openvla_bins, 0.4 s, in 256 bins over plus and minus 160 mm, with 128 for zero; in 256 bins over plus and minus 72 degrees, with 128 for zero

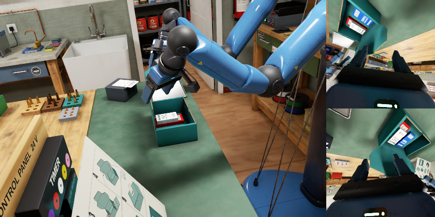R -21 -162 1178, -24 97 2, 77 20 -61, 70. L -21 -46 863, -30 53 79, -75 38 -54, 70. Base. Camera 1493, -11 -88 -46

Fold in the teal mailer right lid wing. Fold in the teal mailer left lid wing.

99 103 116 122 105 120 190 128 128 128 128 128 128 190 128 128 128
